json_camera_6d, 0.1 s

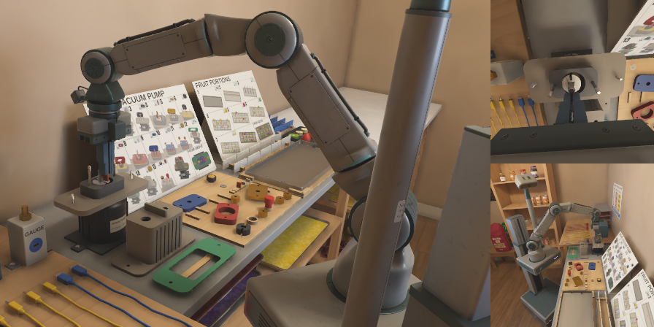R -306 10 983, -9 93 35, 49 -27 83, 3. Base. Camera 563, 9 -93 -35
{"arm": {"position": [-0.306, 0.010, 0.983], "rotation": [-0.865, -0.248, 0.436, 0.493, -0.267, 0.828], "gripper": 0.003}, "base": [0.000, 0.000, 0.000]}

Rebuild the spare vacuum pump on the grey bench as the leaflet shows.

{"arm": {"position": [-0.307, 0.018, 0.986], "rotation": [-0.865, -0.249, 0.436, 0.494, -0.267, 0.827], "gripper": 0.000}, "base": [0.000, 0.000, 0.000]}
